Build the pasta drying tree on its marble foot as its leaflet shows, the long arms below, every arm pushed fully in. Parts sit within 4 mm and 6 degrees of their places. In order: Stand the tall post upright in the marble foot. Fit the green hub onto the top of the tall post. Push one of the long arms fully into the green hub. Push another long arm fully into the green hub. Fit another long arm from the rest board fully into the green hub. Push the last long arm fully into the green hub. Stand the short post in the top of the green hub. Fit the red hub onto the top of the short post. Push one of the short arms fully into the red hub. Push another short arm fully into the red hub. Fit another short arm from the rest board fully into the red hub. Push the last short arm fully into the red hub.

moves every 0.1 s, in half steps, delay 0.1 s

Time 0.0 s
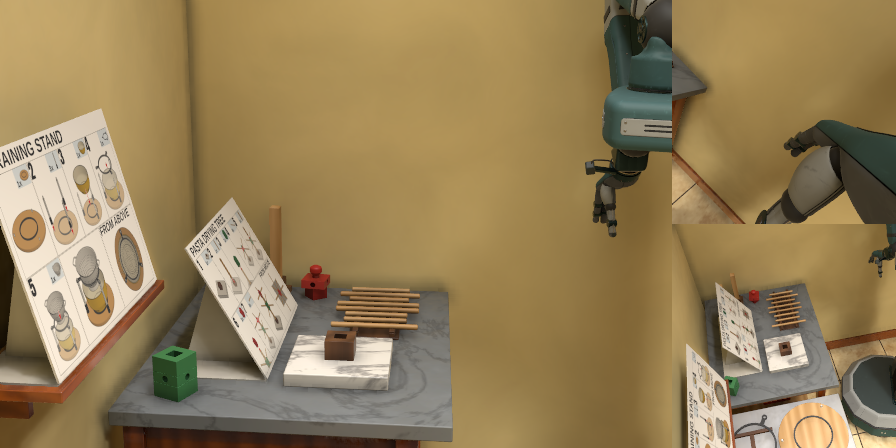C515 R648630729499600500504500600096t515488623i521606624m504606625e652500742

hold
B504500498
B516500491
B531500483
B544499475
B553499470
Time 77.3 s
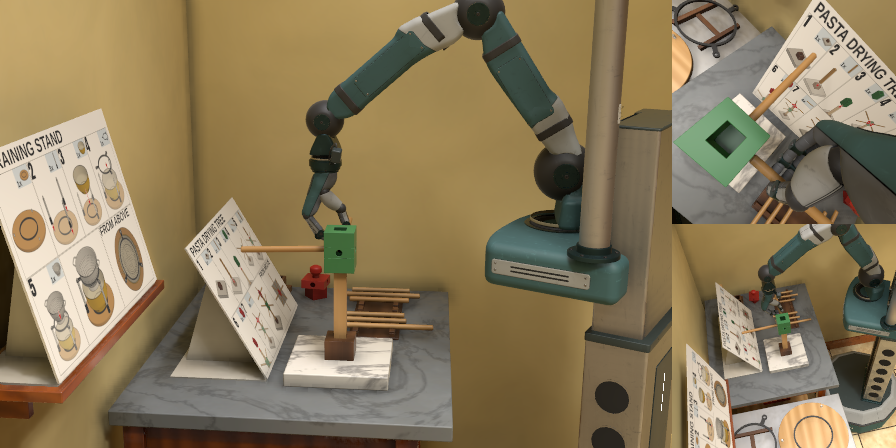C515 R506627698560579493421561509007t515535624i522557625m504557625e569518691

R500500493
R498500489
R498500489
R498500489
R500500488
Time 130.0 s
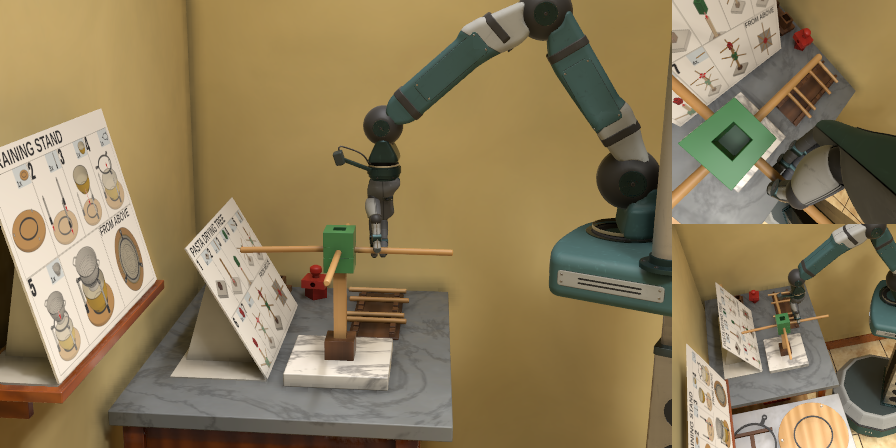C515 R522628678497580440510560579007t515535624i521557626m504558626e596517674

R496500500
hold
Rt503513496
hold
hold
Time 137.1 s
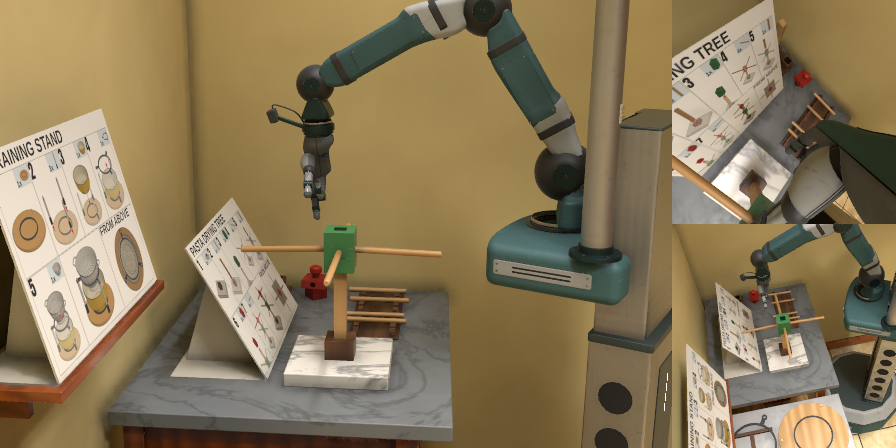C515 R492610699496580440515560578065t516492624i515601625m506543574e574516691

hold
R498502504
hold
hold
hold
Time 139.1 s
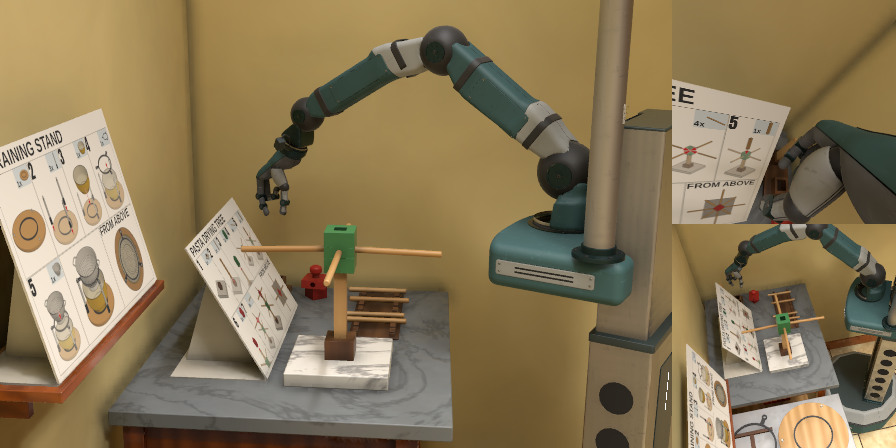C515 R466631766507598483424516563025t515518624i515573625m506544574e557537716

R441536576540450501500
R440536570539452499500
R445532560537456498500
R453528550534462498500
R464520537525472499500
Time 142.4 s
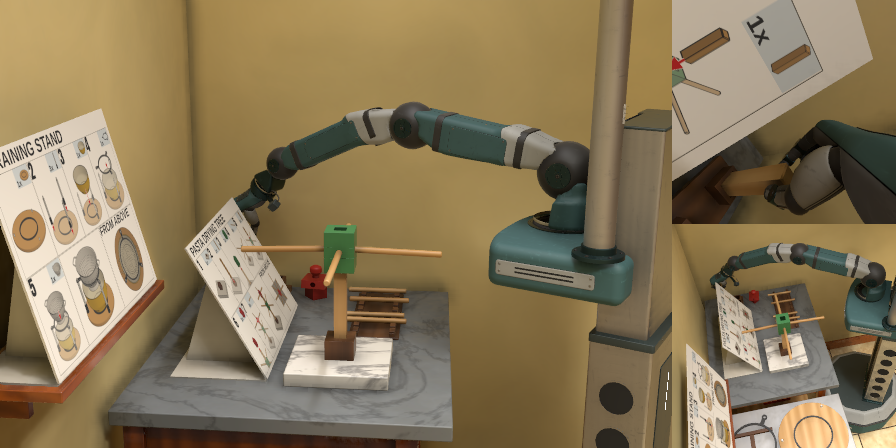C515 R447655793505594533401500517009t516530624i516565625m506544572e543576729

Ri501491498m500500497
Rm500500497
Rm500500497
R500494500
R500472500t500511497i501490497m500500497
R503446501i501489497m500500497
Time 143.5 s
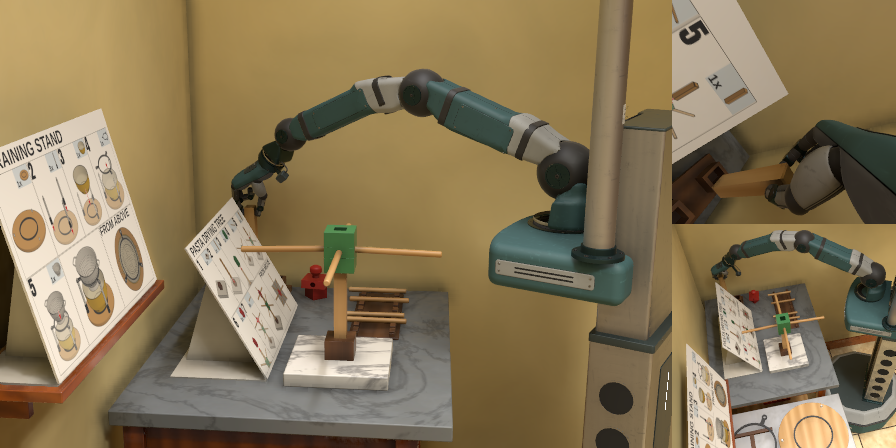C515 R454635792505594534402499517009t515531624i515565625m506545563e549555726

R557428448497500499500
R538450451
R522468463
R510486482
R501496494499500498500
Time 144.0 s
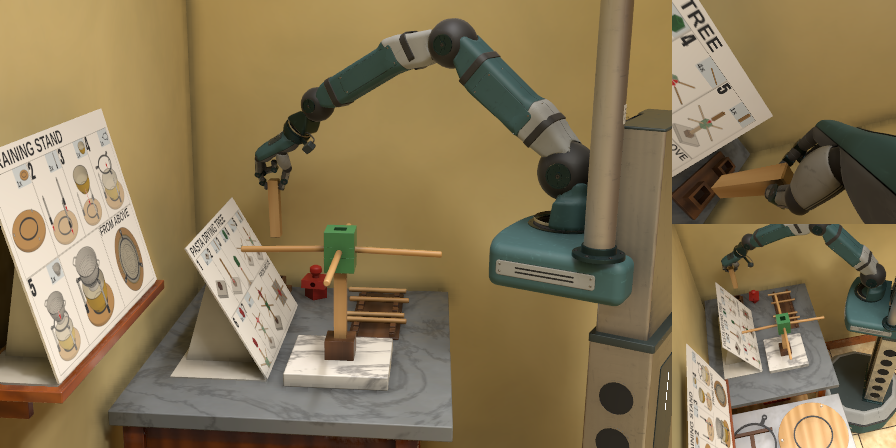C515 R468618780505594533402499517009t515531624i516565625m506545563e562533717

R497500499499500498500
hold
B499500500
B490500500
B475500500
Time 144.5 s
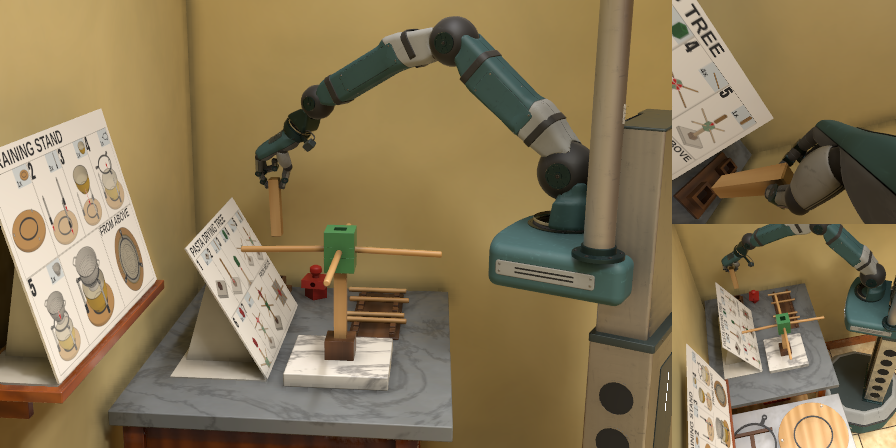C515 R468618779505594532401500517009t515531624i516565625m506545563e562532716

B462500500
B458500499
R502498499 B462500499
B475500500
hold
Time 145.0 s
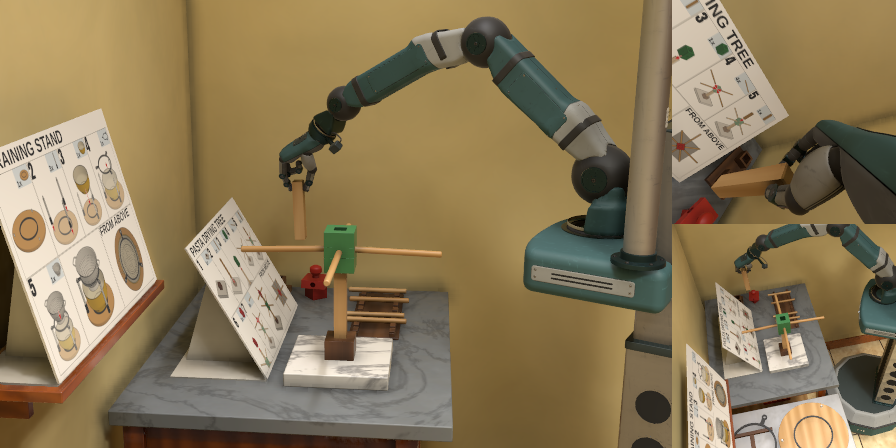C515 R483618769505594532401499517009t515531624i516565625m506545563e577532706

hold
Rt502511497
hold
hold
hold
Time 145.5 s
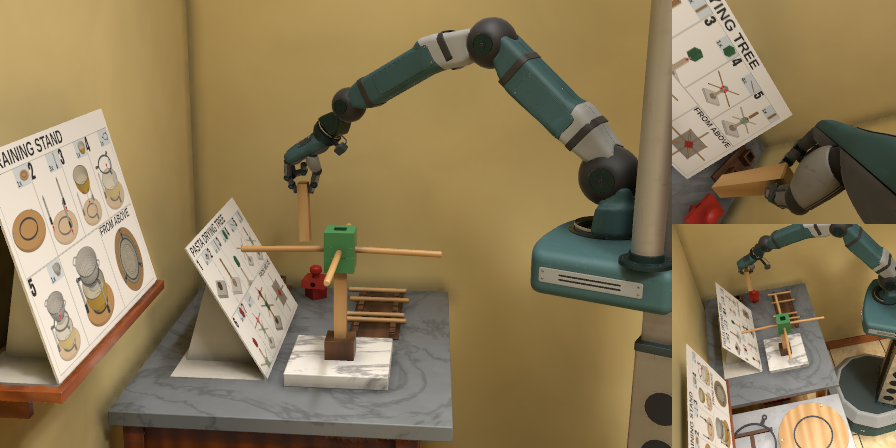C515 R485618768505594532401500517009t516531624i516565625m506545563e579532705

hold
hold
hold
R505488478497500499500
R508474453492500498500t501509498i501491498
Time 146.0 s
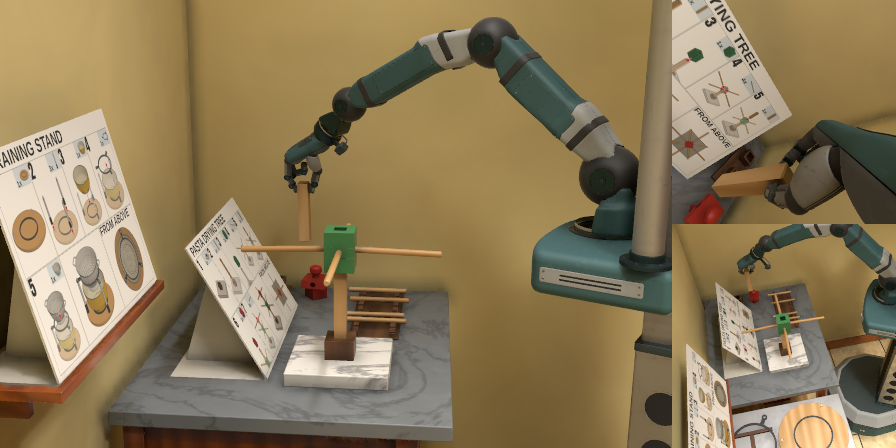C515 R485618768505594532401500517009t516531624i516565625m506545563e579532705

R514454423489500497500t501508498i501492498
R518446404486500497500i501493498
R519442394485500495500t501507498
R519440390484500493500t500507498
R519438387484498493500i501493498
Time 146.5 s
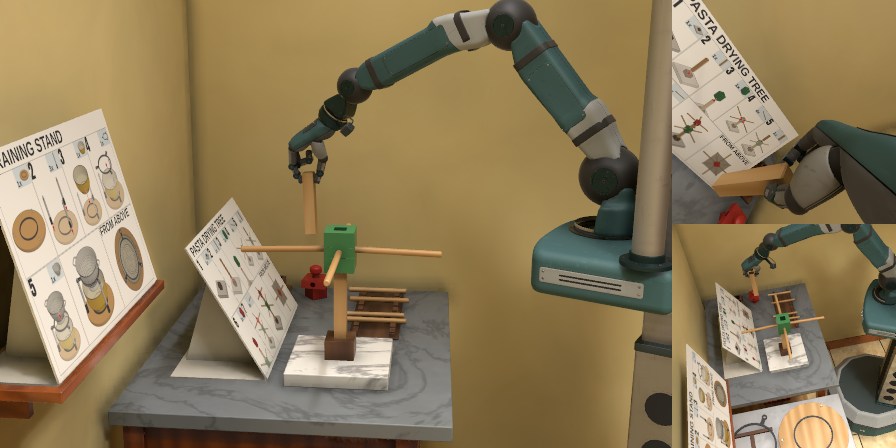C515 R489607747508597523402504517009t516531624i516565625m506545563e587522695

R519440387486498492500t500507499
R520440384486498492500i500494499
R519442382485500491500m500500501
R519444382485500491500
R517448383485498491500
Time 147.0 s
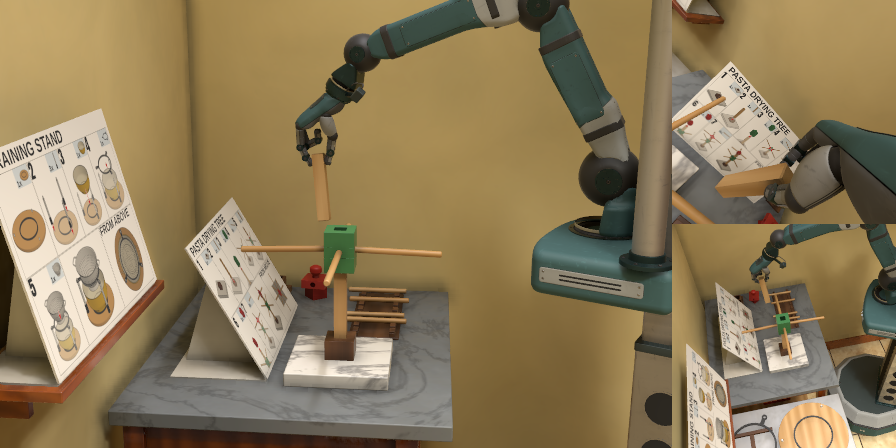C515 R495591716513599510402512514009t516531625i515565625m506545563e598513683

R515456392488498491500
R514468404490498492500
R508492434491500494500
R504514460
R500516481
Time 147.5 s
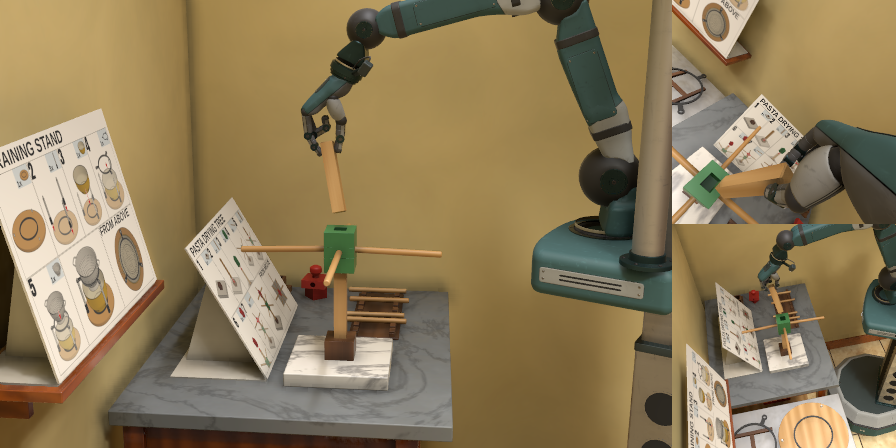C515 R500581691520598501403520512009t516531625i515566626m507545564e604510676

hold
Rt500505498
hold
R499500498i501493498
R499504491500498500500
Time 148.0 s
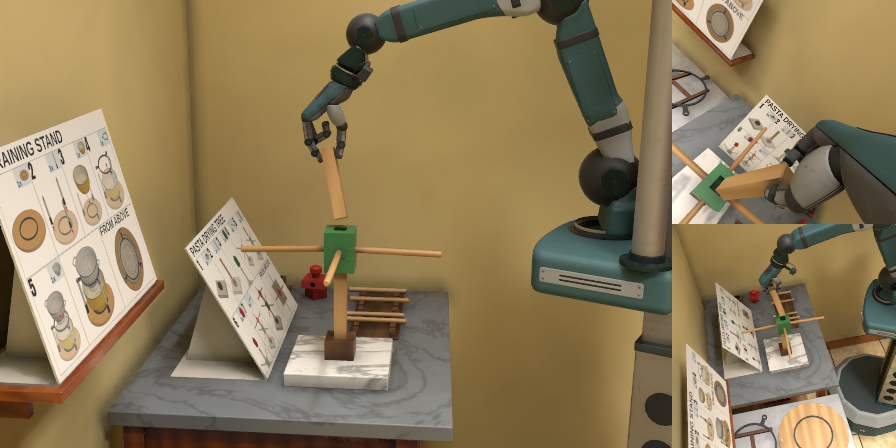C515 R500584689520598500403520512010t516530624i515565625m507545564e604510676

R499508484500496500500
R500510486500496500500
R499512491
R499512498
R497510502
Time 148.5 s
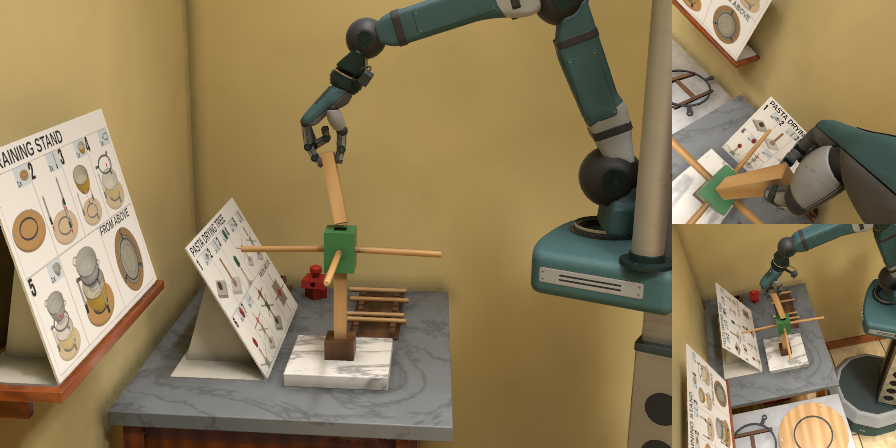C515 R499586686520598500403520509010t516530624i515565625m507545564e603511675

R494506506500502500500
R494504509
R497506507
R500508500
hold
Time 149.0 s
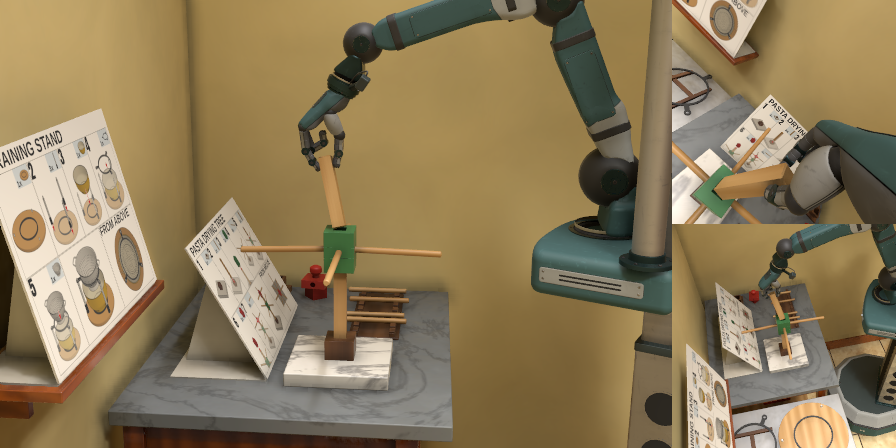C515 R498588687521598500403520510010t516530624i515565625m507545564e602511676

R503502498
R513500490500500507500
R520498478501500516500
R527498471499500522500
R526502470500498523500
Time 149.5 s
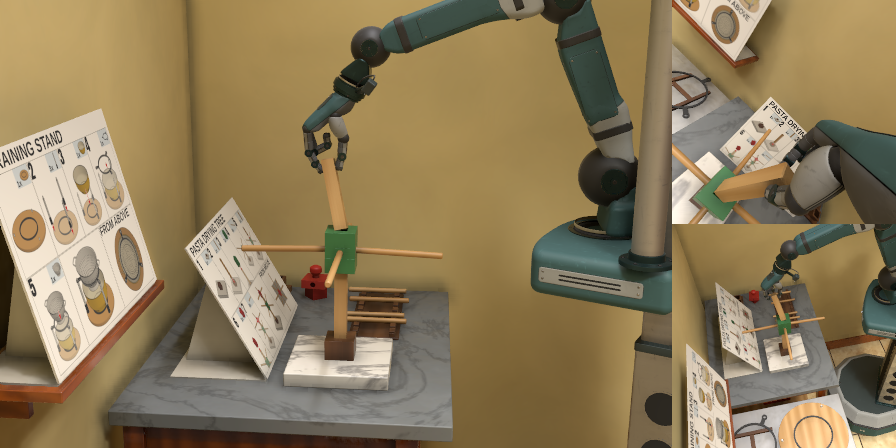C515 R500588685515599500402515510010t515530624i515565625m507545564e606510674

R522506475501496521500
R519506477501498516500
R512504485499498510500
hold
R499500498
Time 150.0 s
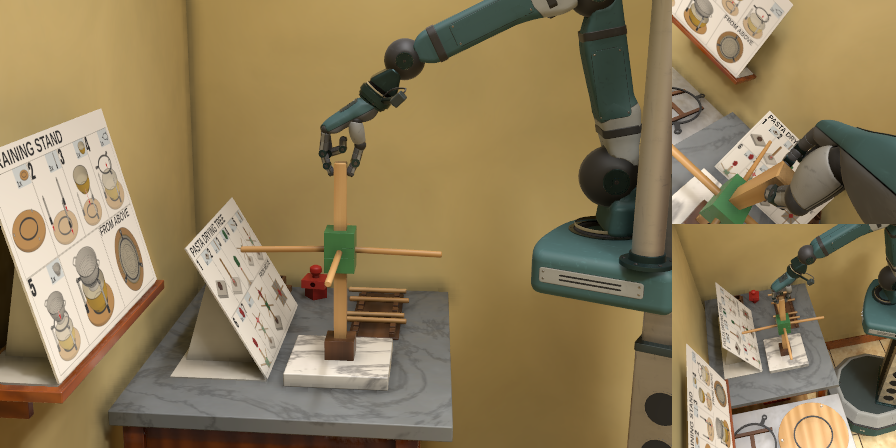C515 R505589679498600501400498508010t515530624i515565625m507545564e618507672

hold
Rt500508498i502493498
R499506498497502499500t500510498i502491498
R497514499496504498500m500500499
R497518499i501490497
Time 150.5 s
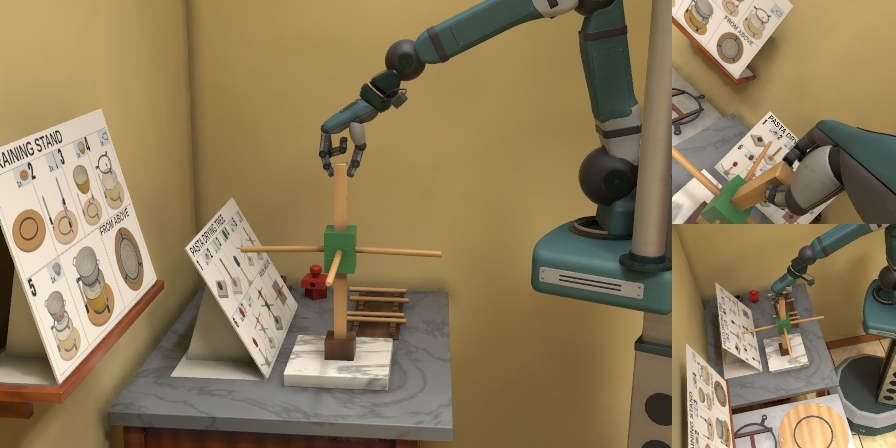C515 R505590679498600500400498509009t515530624i516565625m507545564e618507672

R500518500
R500516500
R500512500t501510497
R500508500
hold
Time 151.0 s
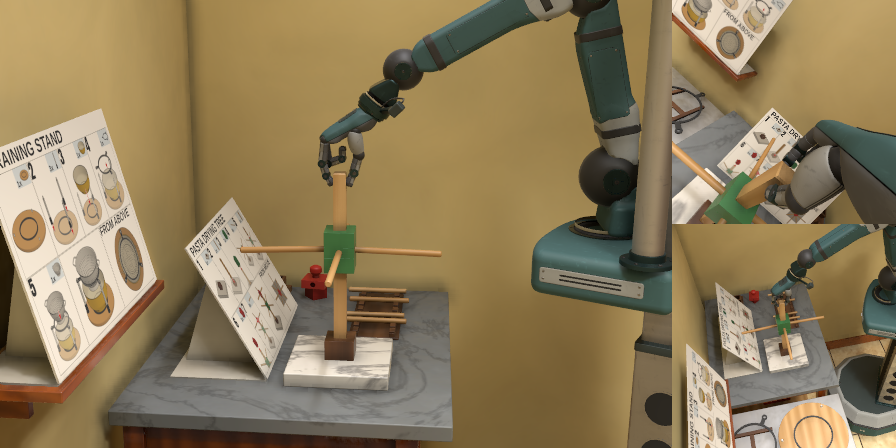C515 R505594679499600499401499510009t515530624i515564625m507545563e615507673

hold
Rt501505499i501495499
Rt500500501i500500501
Rt500498500i500502500
Rt500496500i500504500
Rt500493499i500506499m500499503
Ri500505500m500499506
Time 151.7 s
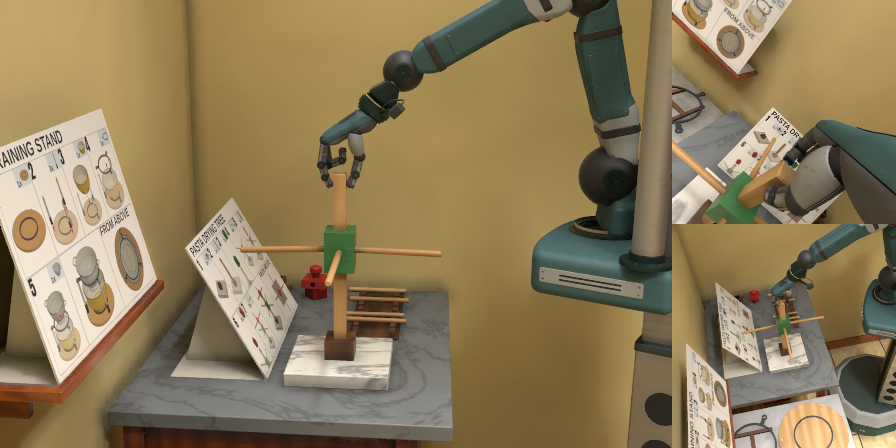C515 R505595679499600499401499510014t515527625i515568625m507545563e615507673

Ri500502500m500500506
Rm500500506
R500490500m500500505
R501474502m500500504
R502460503500502500500
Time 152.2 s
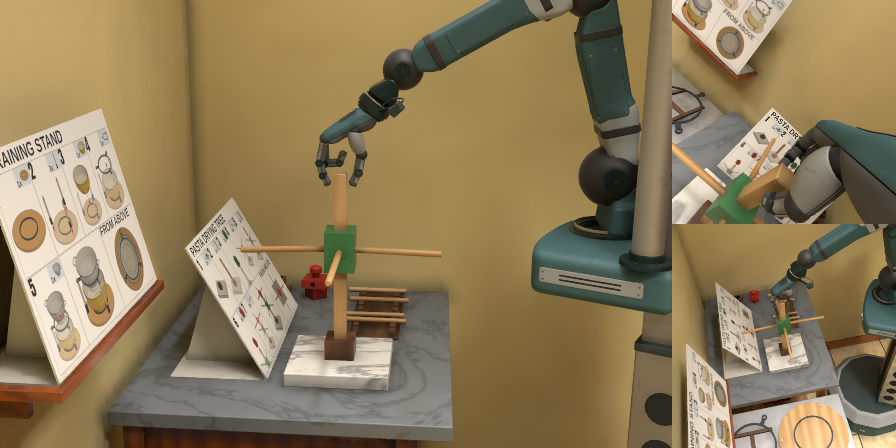C515 R505593679499600499401499510020t515522624i515571625m507544572e615507673

R502452503
R500458500
R499474498500500500500
R499488498
hold
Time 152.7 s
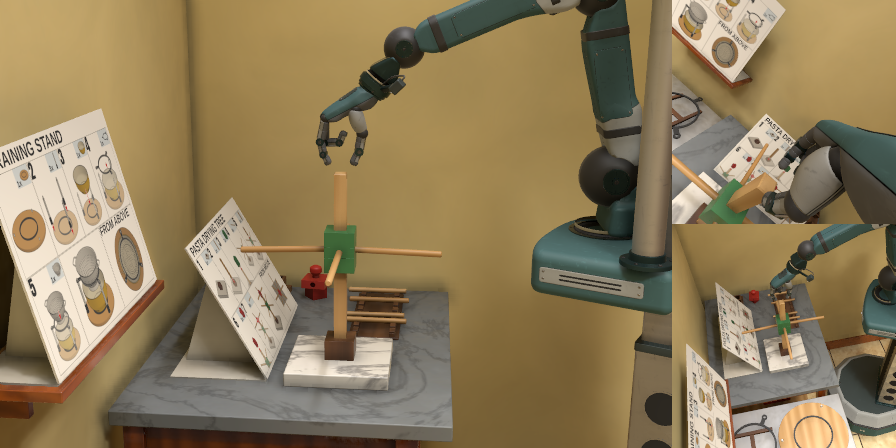C515 R505584679499600499401499511020t515522624i515571625m507544574e619507672

Rm500500501
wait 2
Rt501499501i500502501
Rt500492502i500511502m499500510
Rt500480502i501520502m498514535
Rt500473499i504527498m497536546
Rt501475497i504520497m498557536
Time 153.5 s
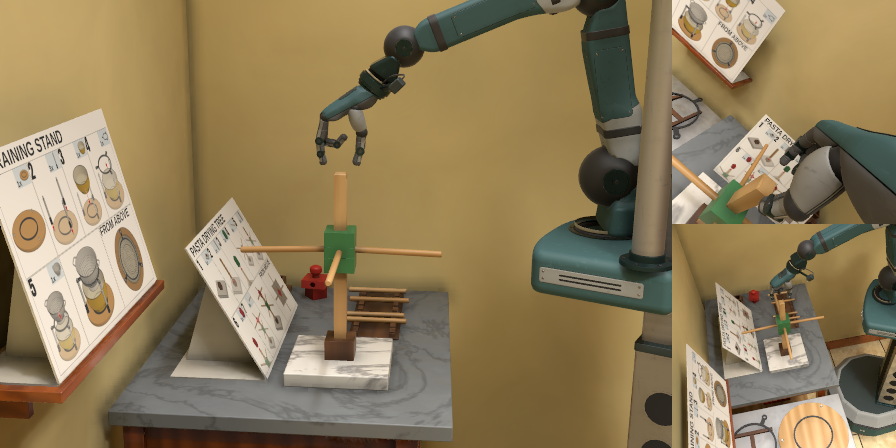C515 R505584679499600499401499511036t515513626i516584627m505544590e619507672

Ri504513497m500542515
Rm501524501
Rm500512499
hold
Rm500504500
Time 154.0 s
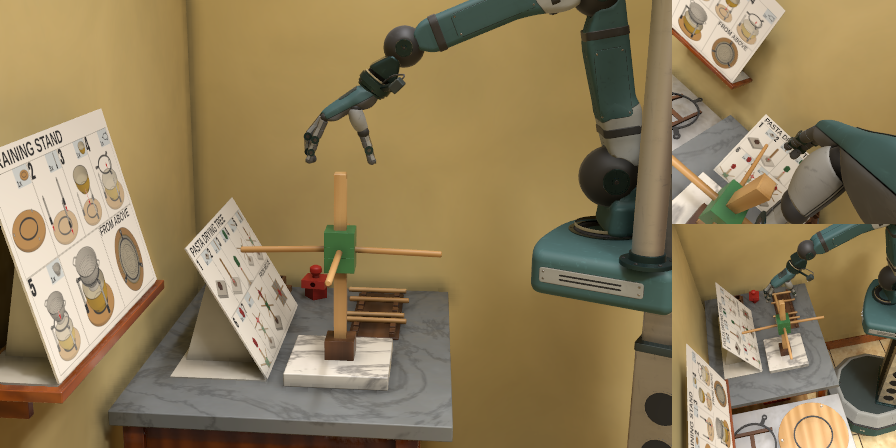C515 R505584679499600499401499511096t516488623i521605624m504602625e619507672

R500504507t500514501i500486501m500488500
R496516528503502501500t500515501i500485501
R493534554507504500500t500507500i500494500m500488500
R490550579509504499500t499503500i500498500
R487562597512506500500
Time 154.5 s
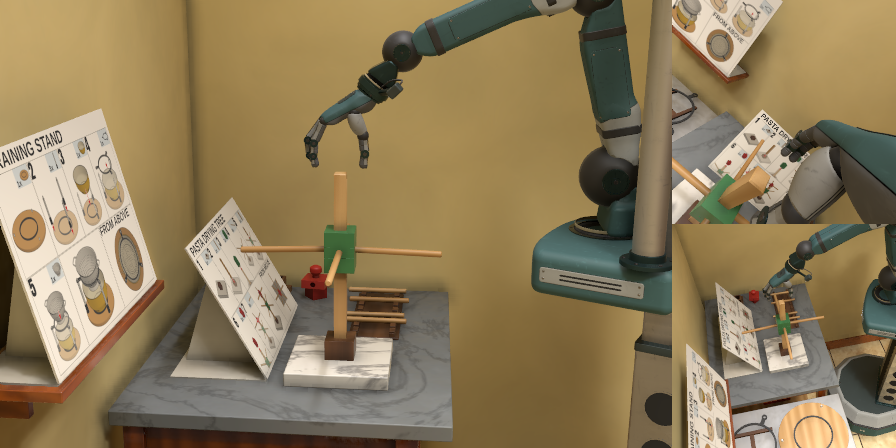C515 R504587685499600501401498512077t516501624i521592625m504593625e617507673

R486566607512506500500t500502500
R487568612513506499500
R488570613513506499500
R489572611513506499500
R487572609512504500500
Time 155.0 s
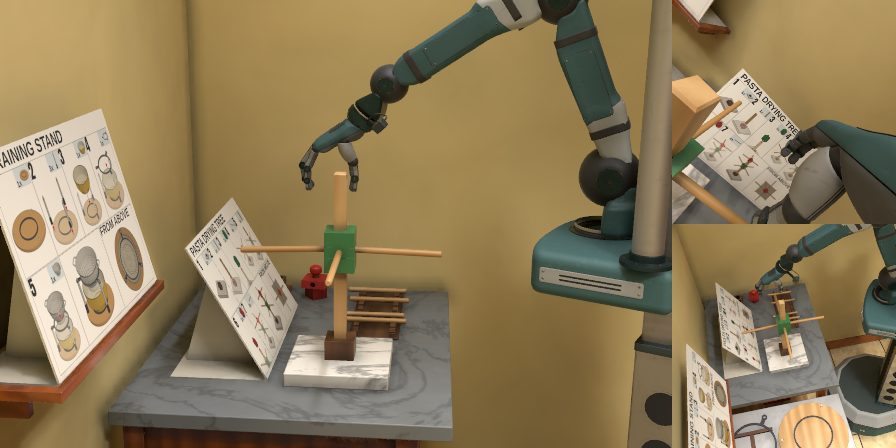C515 R500605712500599512401498517073t515503624i521591625m504591625e603511680

R487576609512504500500
R486578607511504498500
R487580604511504498500
R486582603511502498500
R487584600511502498500
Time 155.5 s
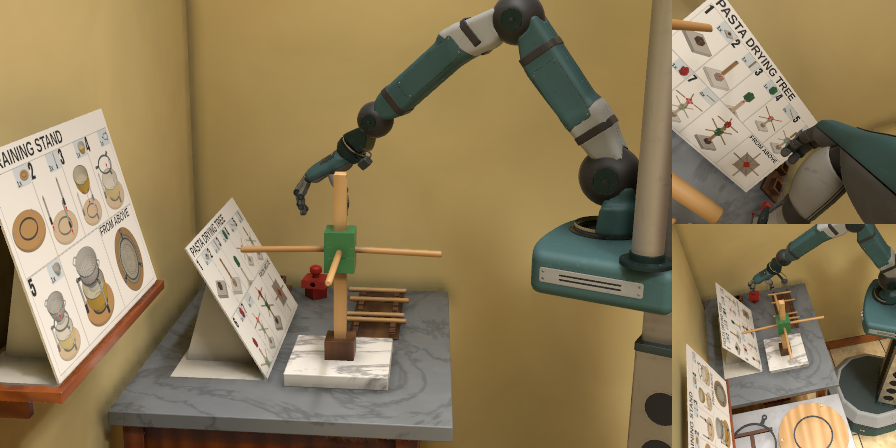C515 R496626740503598521402499521073t515503624i521591625m504591625e587522694

R486586598509504499500
R486586596509504499500
R486588596508502497500
R486584591508500497500
R488576583509500499500
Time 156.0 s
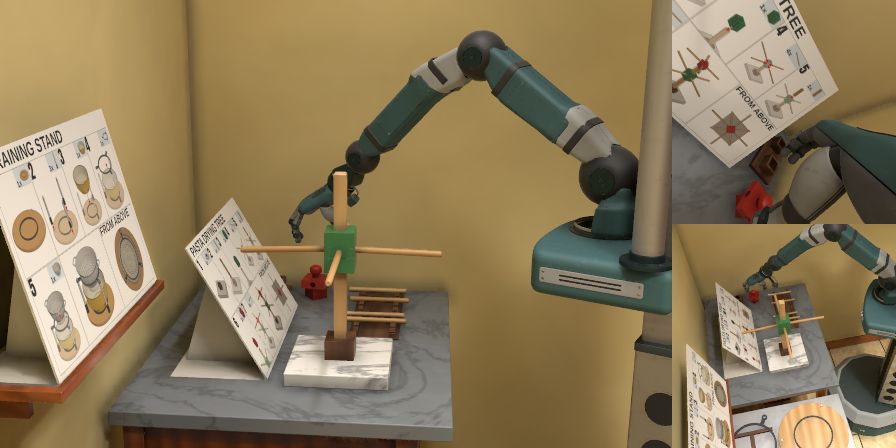C515 R492651769507596528403500524073t515503624i521591625m504591625e572546713

R488562568507500500500
R491544550504500500500
R496526531503500501500
R500512514503500501500
hold
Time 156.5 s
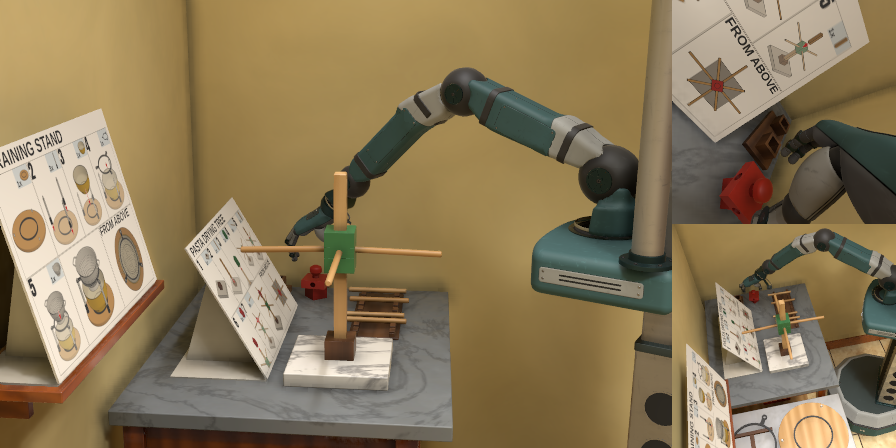C515 R489664783509594532403501524073t515503624i521591625m504591625e569558720

R498498501
hold
R500506500t500503500i500498500m500499500
R500524500t500507500i500496500m500498500
R500542504t500502500i500499500m500499500
R501552506501502502500i500499500m500499500
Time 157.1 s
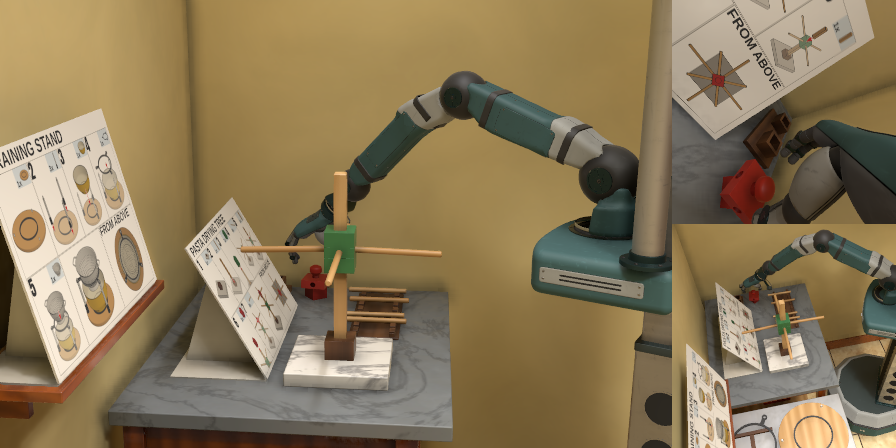C515 R489666783508594533403500524069t515505624i521589625m504590625e568560720

R503550508
R503540508
R503530508
hold
hold
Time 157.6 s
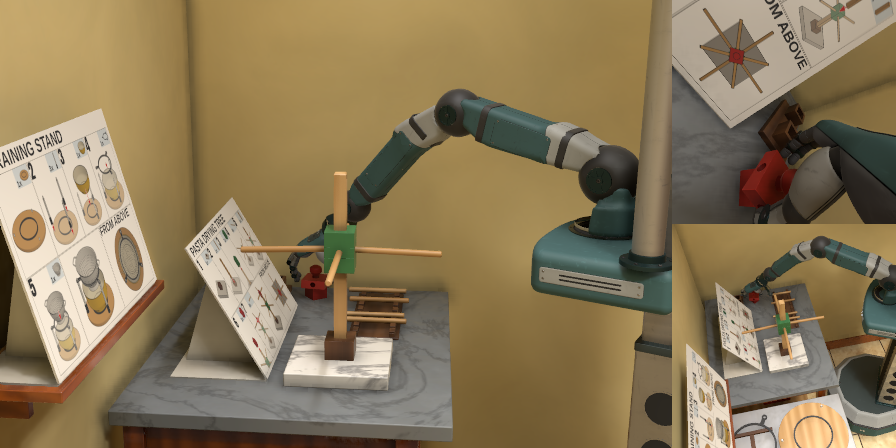C515 R490678785508594533403500525068t515506624i521589625m504589625e566569723

hold
hold
R500502500t500505500i500495500m500495500
hold
Rt500505500i501495500m500495500
Rt500499500i501495500m500495500
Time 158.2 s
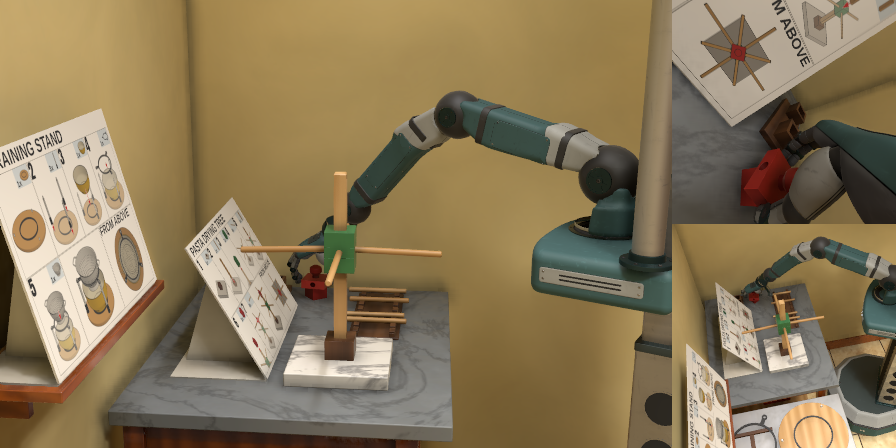C515 R490679785508594533403499525062t515509624i521585625m504585625e566570723

Ri500495500m500495500
Ri500495500m500495500
Ri500499500m500495500
Ri500501500m500495500
Rt500502500i500499500m500499500
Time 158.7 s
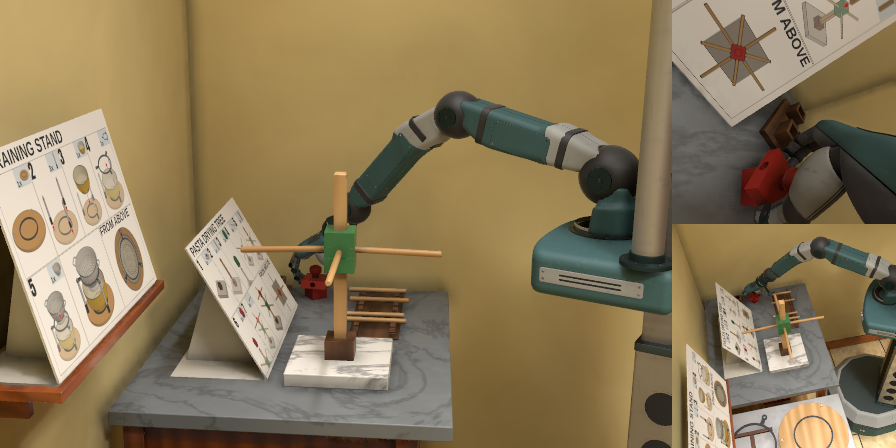C515 R490679785508594533403499525056t515508624i521579625m504578625e566570723

Rt500507500i500496500
Rt500511500i500494499m500499499
Rt500512500i500493499m500497499
Rm500496499
Ri499492499m500494499
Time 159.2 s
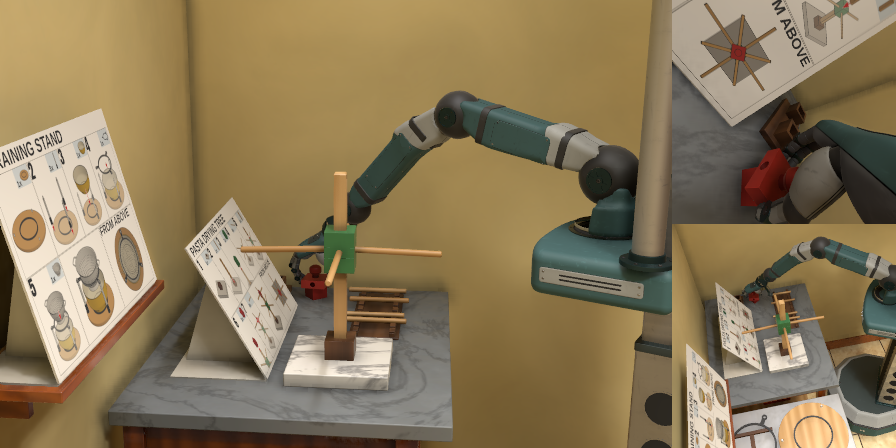C515 R490679785508594533403499525052t515511625i521577625m504578625e566570723

hold
Rt500510499
hold
R500500500502498499500t500509499i500494499m500496499
R502500499506492499500t500508500i500495500
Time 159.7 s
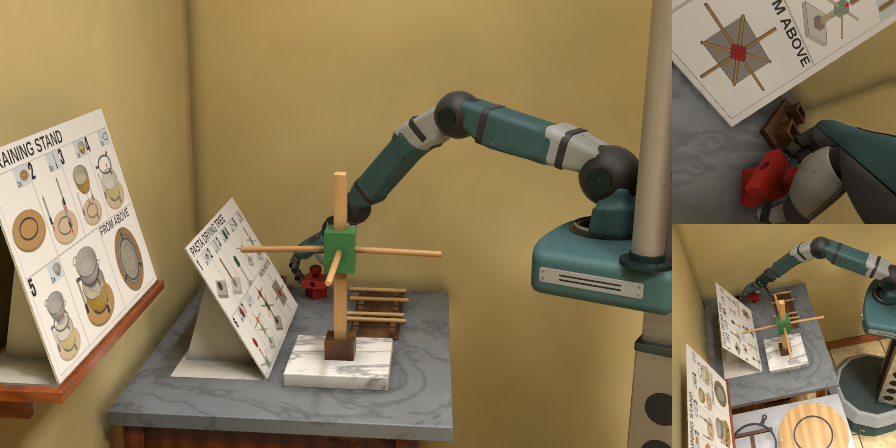C515 R490679785508594533403499525052t515510624i521577625m504577625e566570723

R501502497512486497500m500497500
R501504494518480496500t500507500i500496500
R501504494523476495500
R504506495527476498500t500506500
R504506495528478499500
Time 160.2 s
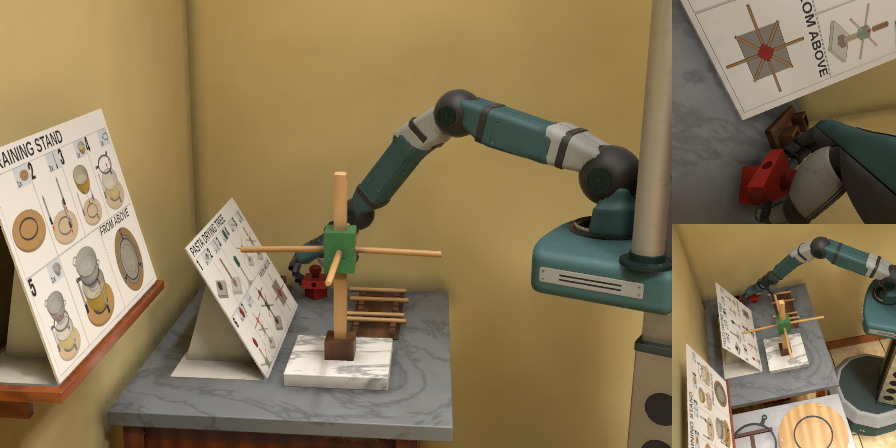C515 R490679785504587549400500508052t515510624i521577626m504577626e566569722

R502504496525480499500
R503504498523484500500
R503504498519488500500
R502502499512492500500
hold
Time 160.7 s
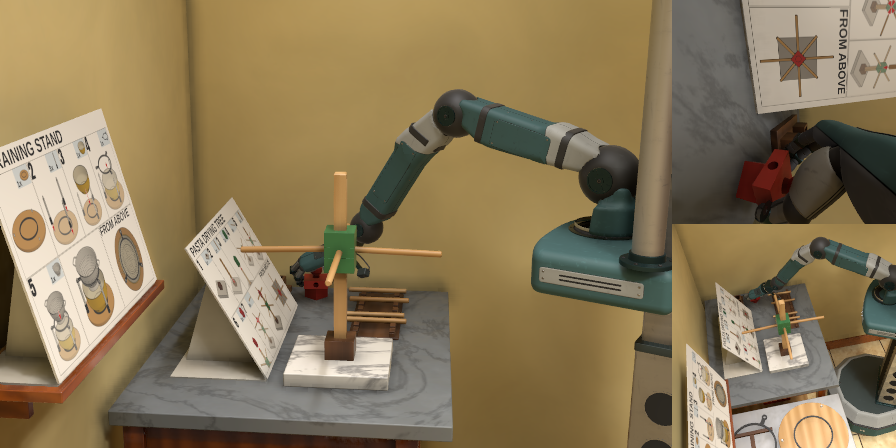C515 R490680785495575566400500493052t515510624i521577626m504577626e565569721

hold
hold
R500496500t500510499i500494499m501496499
R501476497t500516498i500490498m501495498
R502450492500498500500t501517498i500489498m500494498
R505432474502496499500
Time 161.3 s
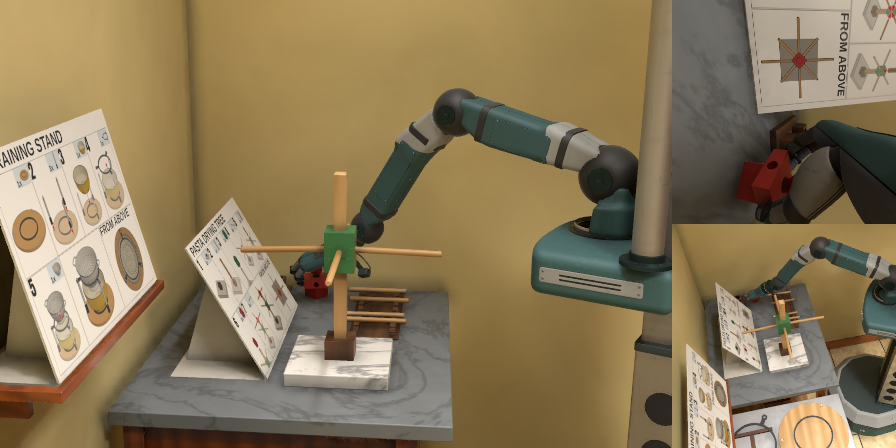C515 R490678784495574567400500492051t515511624i521577625m504577625e565567721

R507422454502494499500
R509414435500492500500
R511406423502490499500
R512402417502488499500
R514402416502488499500
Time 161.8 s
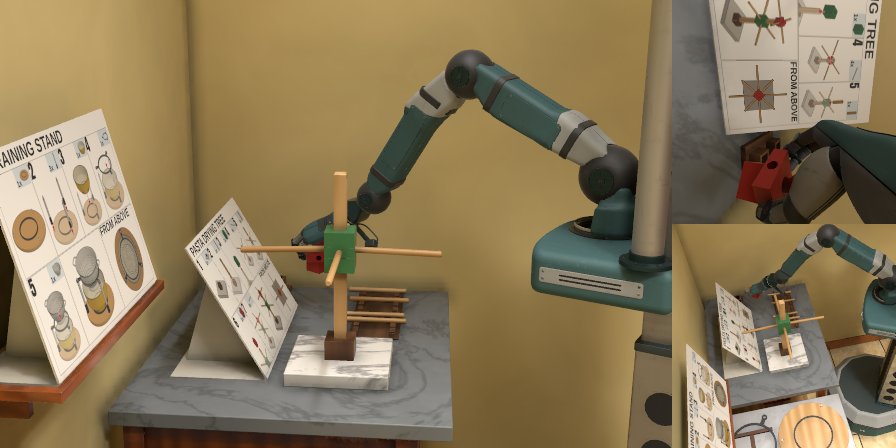C515 R492656771490573567401500486050t515511624i521577625m504577625e571546711

R513402414501488497500
R513400414499488498500
R513400414500486500500
R511402415502486499500
R511402415501486497500
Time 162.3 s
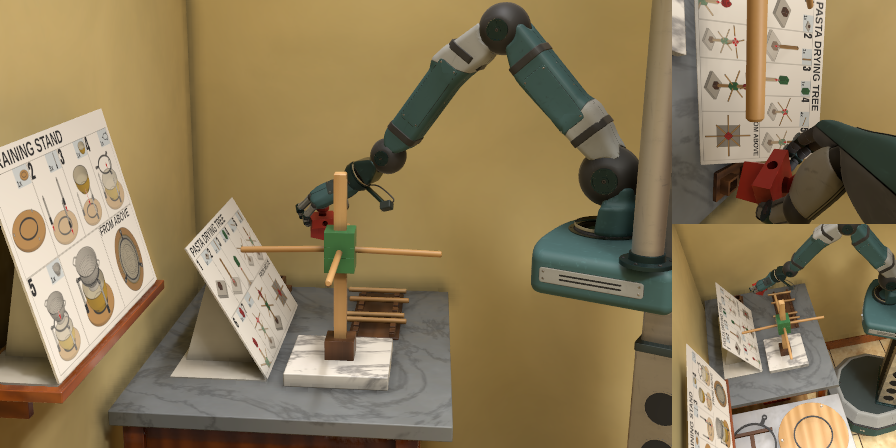C515 R495629747482572567404501474050t515511624i521577625m504577625e585523695

R512402413501484497500
R512400413502484499500
R513400414500484500500
R512402413500484500500
R512404410500482500500
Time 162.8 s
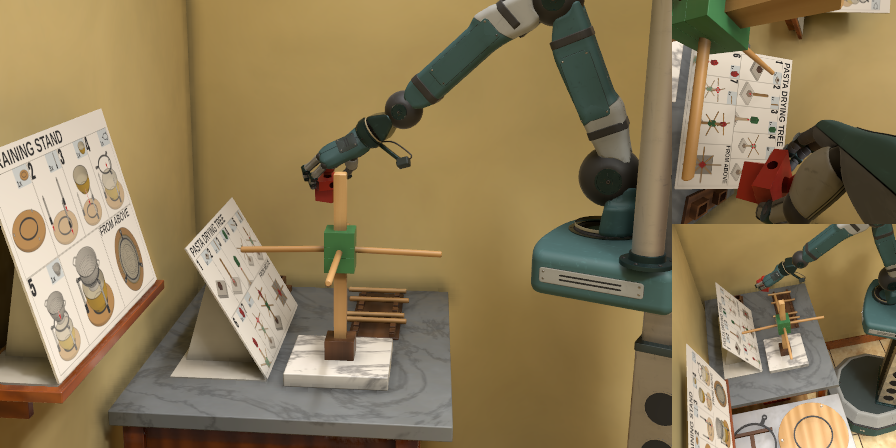C515 R499602724473571565408502460050t515511624i521577625m504577625e605510680

R512408405500482500500
R513414400499480498500
R515426392497478499500
R517440386497478499500
R516462389496478500500
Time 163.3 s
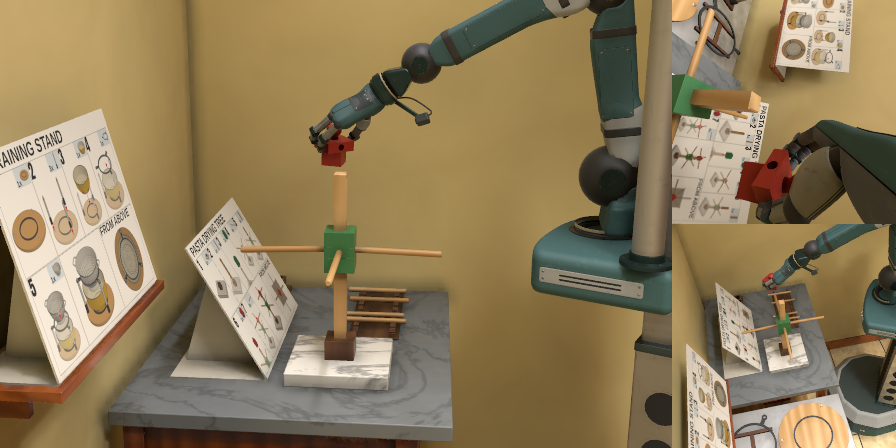C515 R502579699462571559417502444050t515511624i521577625m504577625e626506672

R513482400496482500500
R509508431496486500500
R504522460
R500518481
hold
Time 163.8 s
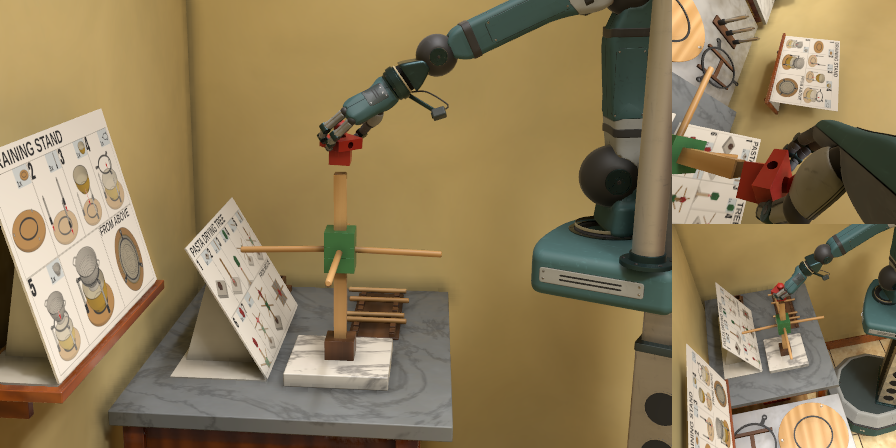C515 R505576678454572552425500433050t515511624i521577625m504577625e632506671

hold
hold
hold
hold
R502502499
R503506498500498500500
